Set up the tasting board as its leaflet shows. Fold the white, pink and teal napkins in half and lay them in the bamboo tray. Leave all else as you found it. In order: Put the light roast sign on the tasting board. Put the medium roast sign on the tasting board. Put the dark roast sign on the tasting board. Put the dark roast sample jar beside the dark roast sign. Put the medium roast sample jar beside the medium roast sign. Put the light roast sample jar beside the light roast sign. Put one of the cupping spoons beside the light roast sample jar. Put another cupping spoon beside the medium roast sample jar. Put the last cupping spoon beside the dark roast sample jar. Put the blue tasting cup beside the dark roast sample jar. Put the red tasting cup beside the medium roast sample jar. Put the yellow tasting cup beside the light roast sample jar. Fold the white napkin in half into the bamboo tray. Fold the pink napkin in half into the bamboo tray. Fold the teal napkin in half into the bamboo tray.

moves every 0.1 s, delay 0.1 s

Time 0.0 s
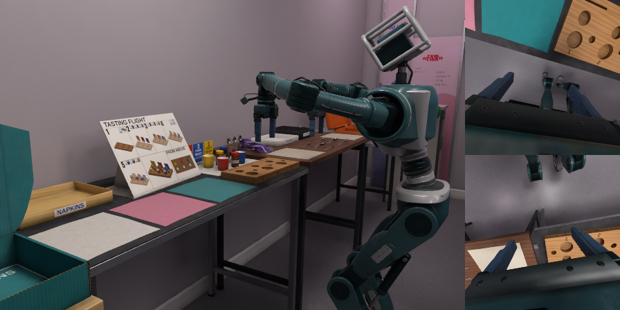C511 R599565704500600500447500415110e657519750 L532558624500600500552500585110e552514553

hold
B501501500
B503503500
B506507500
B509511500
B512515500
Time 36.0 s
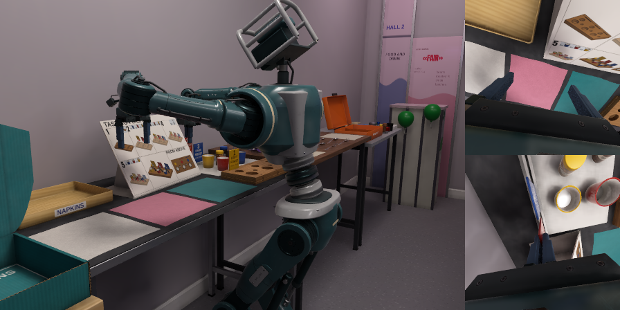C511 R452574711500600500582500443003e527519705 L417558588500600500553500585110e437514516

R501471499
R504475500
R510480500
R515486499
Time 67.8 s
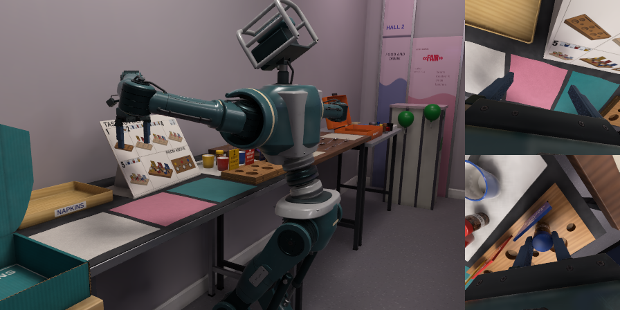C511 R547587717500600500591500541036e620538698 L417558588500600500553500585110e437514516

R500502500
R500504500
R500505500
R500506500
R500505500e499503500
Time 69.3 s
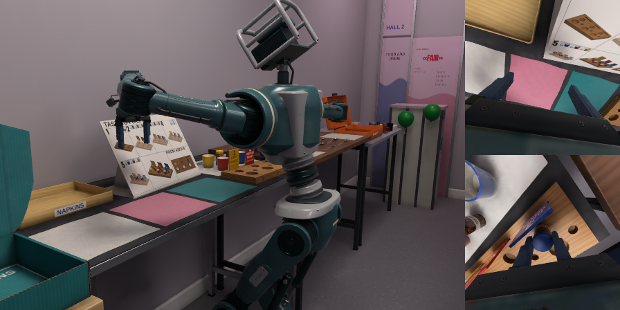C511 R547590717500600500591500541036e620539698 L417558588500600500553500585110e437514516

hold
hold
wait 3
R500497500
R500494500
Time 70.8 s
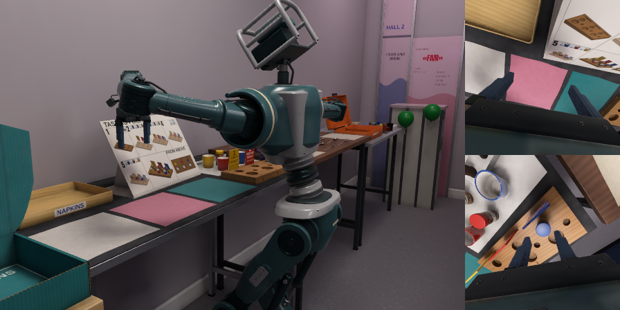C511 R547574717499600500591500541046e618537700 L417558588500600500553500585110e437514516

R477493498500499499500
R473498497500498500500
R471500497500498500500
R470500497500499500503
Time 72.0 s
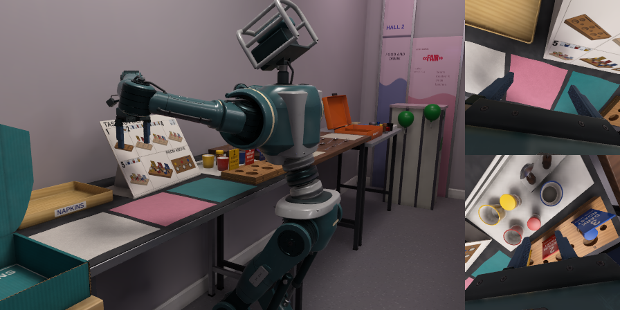C511 R511570714500600500589500546049e586521715 L417558588500600500553500585110e437514516

R491521499
R497527500
R500529500
R500528500
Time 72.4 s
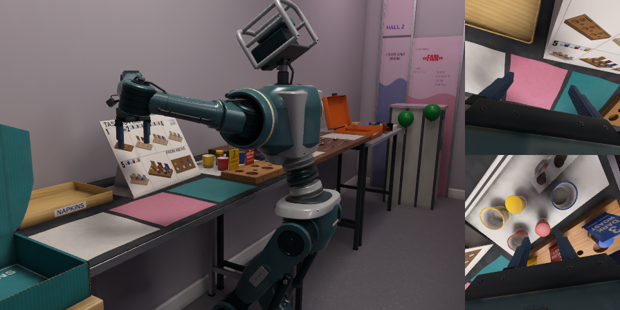C511 R506579714500600500588499547049e581522716 L417558588500600500553500585110e437514516

R500524500
R500519500
R500513499
R500507500
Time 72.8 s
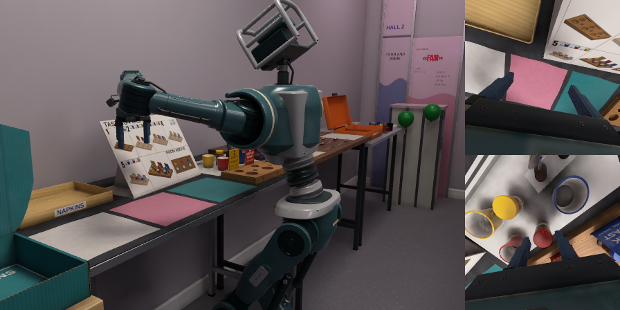C511 R506590714500600500588500547049e580525717 L417558588500600500553500585110e437514516

R500503500
hold
hold
R500500500500500500496
hold
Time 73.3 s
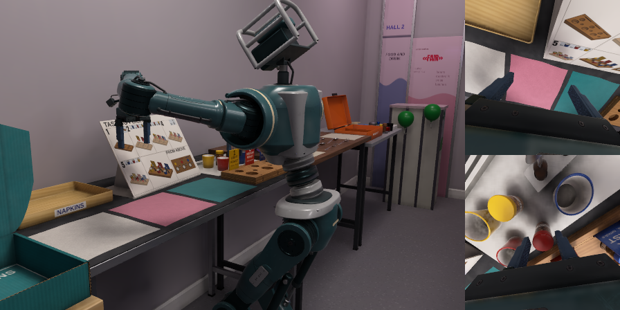C511 R506592714500600500588500547049e580525717 L417558588500600500553500585110e437514516

hold
R500500500500500500496
hold
R500500500500500500496
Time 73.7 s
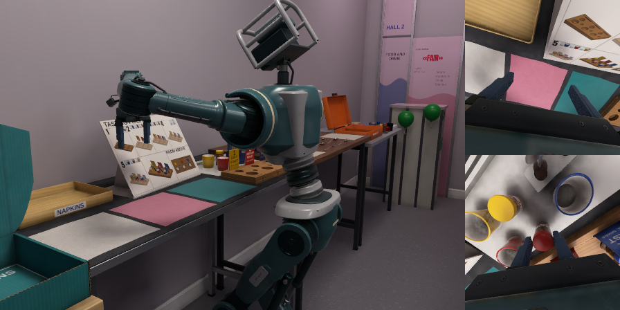C511 R506592714500600500588500547041e580525717 L417558588500600500553500585110e437514516

hold
R500500500500500500496
hold
R500500500500500500496
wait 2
R500497500
R500494500
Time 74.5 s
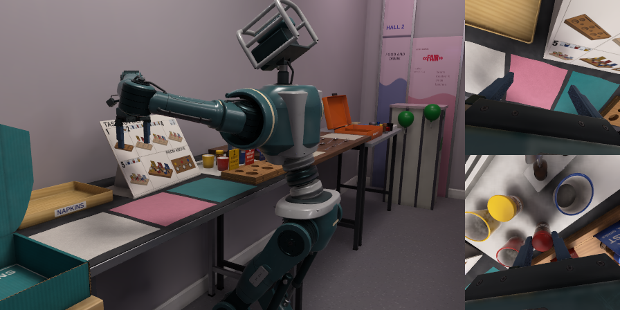C511 R506592714500600500588500547036e580525717 L417558588500600500553500585110e437514516

R500489500
R500484500e501492499
R500477500
R500472500
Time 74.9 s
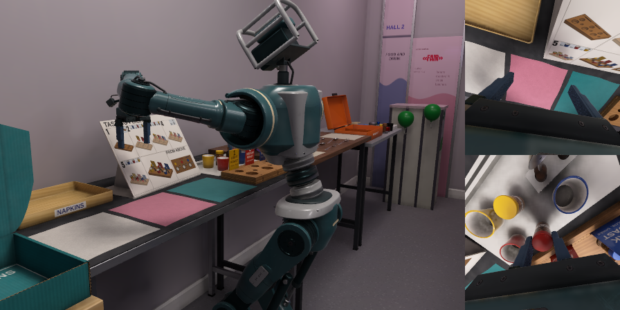C511 R506587714500600500588500547036e581524717 L417558588500600500553500585110e437514516

R500472500
R500471500
R500470500
R500470500
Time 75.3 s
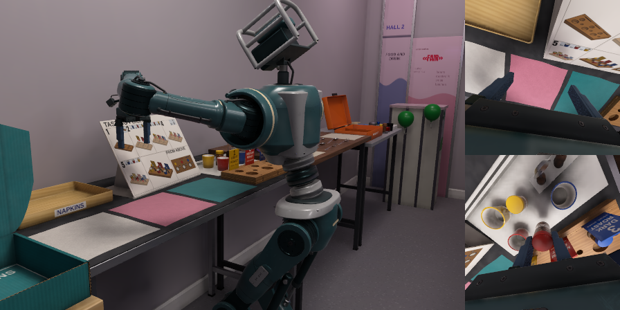C511 R506575714500600500588500547036e581521716 L417558588500600500553500585110e437514516

R501471499
R503474497
R507481493500501500500
R513489488
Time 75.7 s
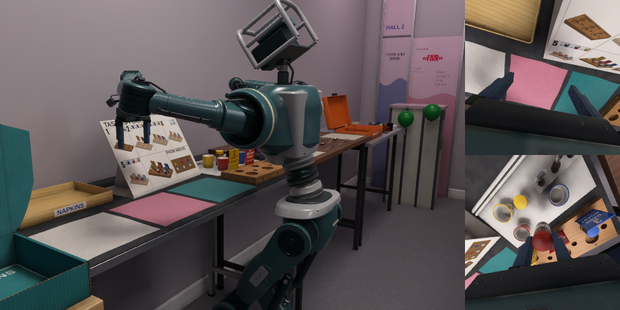C511 R507562713500600500588500547036e581518716 L417558588500600500553500585110e437514516

R518495483499501500500
R521498481499502500500
R522500480500502500500
R522500479500502499500
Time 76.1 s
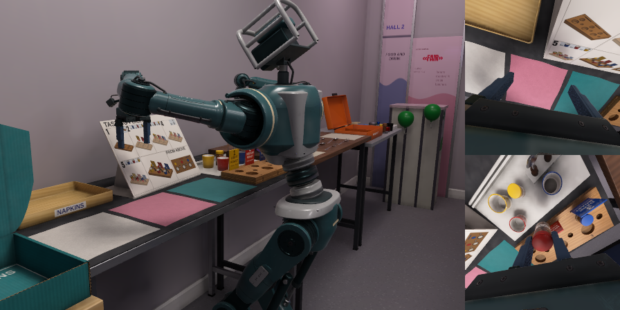C511 R514559706499600500589500545036e587519715 L417558588500600500553500585110e437514516

R521500479499502499500
R521501480499502500500
R520503482500502500500
R517506484
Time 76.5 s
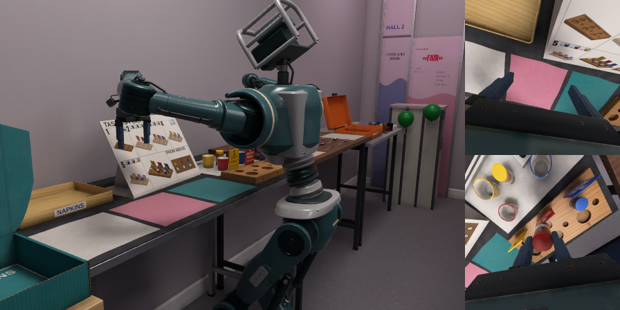C511 R523559697500600500591500542036e594522713 L417558588500600500553500585110e437514516

R511514489
R505522495499501500500
R502527499
R500528500
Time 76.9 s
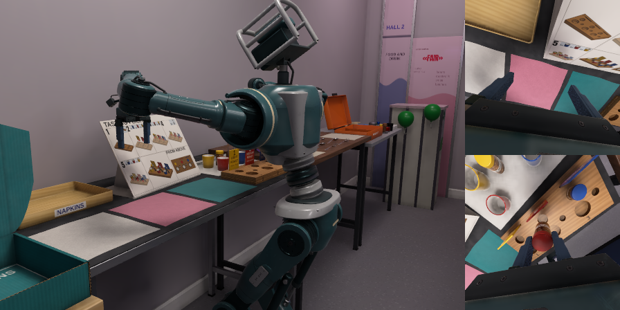C511 R528565692500600500591500540036e599526712 L417558588500600500553500585110e437514516

R500529500
R500527500
R500523500
R500518500
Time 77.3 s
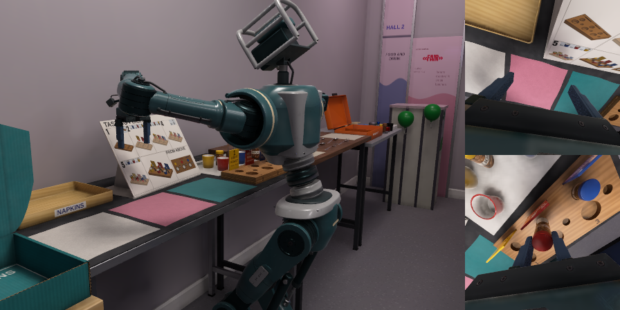C511 R528578692500600500592500540036e601528711 L417558588500600500553500585110e437514516

R500512500
R500507500
hold
R500501500
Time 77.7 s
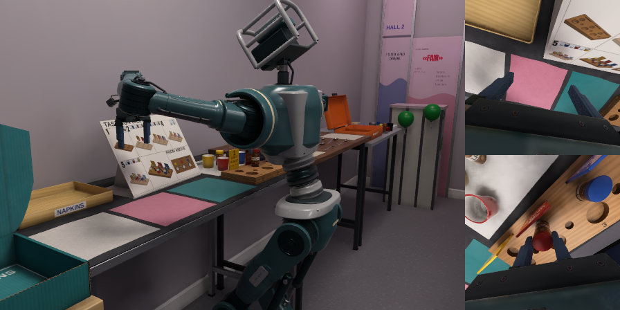C511 R528584692500600500592500540036e601529711 L417558588500600500553500585110e437514516

hold
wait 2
R500500499
R499501499
R499502499
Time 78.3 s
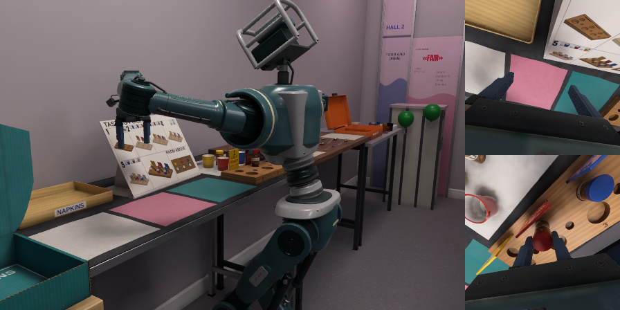C511 R528584692500600500592501540036e601529711 L417558588500600500553500585110e437514516

R500503499
R500504499
R500504500
R500504500
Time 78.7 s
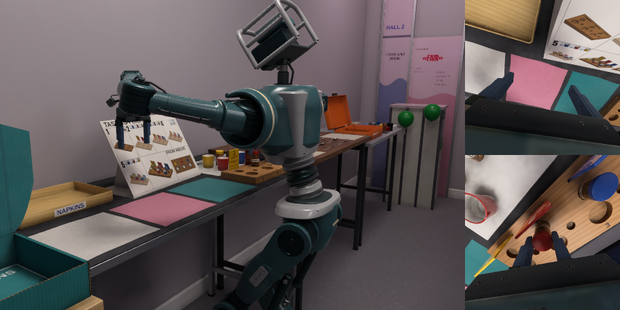C511 R528586691500600500592500540036e601529711 L417558588500600500553500585110e437514516

R500503500
hold
hold
R500501500
R500503500
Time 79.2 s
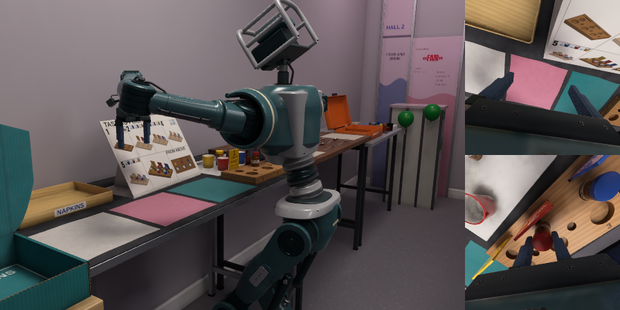C511 R528587691500600500592500540036e601530711 L417558588500600500553500585110e437514516

R500504500
R500504500
R500505500
R500506500
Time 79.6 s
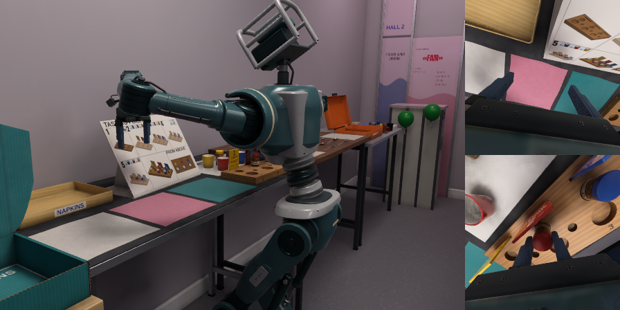C511 R528589691500600500592500540036e601530711 L417558588500600500553500585110e437514516

R500505500
hold
R500501500
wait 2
R500501500500500500510
